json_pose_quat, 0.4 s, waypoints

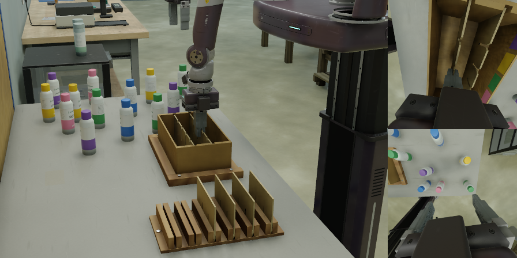R 239 -500 302, 0 0 -100, 0 -100 0, 94. L 353 -67 78, 1 0 -100, 99 -16 1, 2. Base. Camera 906 1162 625, -37 -85 -37, -92 40 0
{"right": {"position": [0.239, -0.500, 0.302], "rotation": [0.001, -1.000, 0.000, 0.001], "gripper": 0.094}, "left": {"position": [0.353, -0.067, 0.078], "rotation": [0.001, 0.761, 0.649, 0.004], "gripper": 0.002}, "base": [0.000, 0.000, 0.000]}

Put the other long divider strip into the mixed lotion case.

{"right": {"rotation": [0.000, -1.000, 0.000, 0.001]}, "left": {"position": [0.353, -0.068, 0.077], "rotation": [0.002, 0.761, 0.648, -0.001], "gripper": 0.021}}
